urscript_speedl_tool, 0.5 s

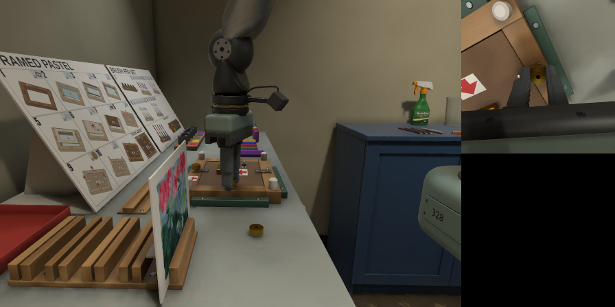R 0 173 526, 0 100 0, -39 0 -92, 18. Base. Camera 219, 0 23 97, 100 0 0

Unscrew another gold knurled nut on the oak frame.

speedl(in_tool([0.000, 0.001, -0.001, 0.01, 0.00, -2.22]), a=5)
rq_move(254)
set_base([0.000, 0.000, 0.000])
